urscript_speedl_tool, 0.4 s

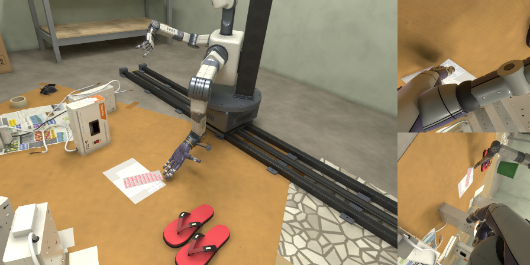R -365 573 1860, -73 54 -40, 59 23 -77, 72, tips 15 -12 123, 15 105 124, 6 44 74, -10 40 66, -22 39 59. L -82 827 990, -65 -23 -73, 18 -97 15, 96, tips 123 -4 33, 24 -136 105, 4 -154 102, -18 -145 97, -39 -123 85. Base. Camera 962, 4 55 84, 100 -7 0

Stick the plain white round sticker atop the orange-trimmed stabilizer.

speedl(in_tool([0.000, 0.000, 0.000, 0.00, 0.00, 0.00]), a=5) # right
rq_move(65) # right
set_thumb([0.000, 0.000, 0.000]) # right
set_index([0.000, 0.000, 0.000]) # right
set_middle([0.000, 0.000, 0.000]) # right
set_ring([0.000, 0.000, 0.000]) # right
set_little([0.000, 0.000, 0.000]) # right
speedl(in_tool([0.099, 0.010, -0.026, 0.00, 0.15, 0.03]), a=5) # left
rq_move(0) # left
set_thumb([0.000, 0.000, 0.000]) # left
set_index([0.000, 0.000, 0.000]) # left
set_middle([0.000, 0.000, 0.000]) # left
set_ring([0.000, 0.000, 0.000]) # left
set_little([0.000, 0.000, 0.000]) # left
set_base([0.000, 0.000, -0.154])
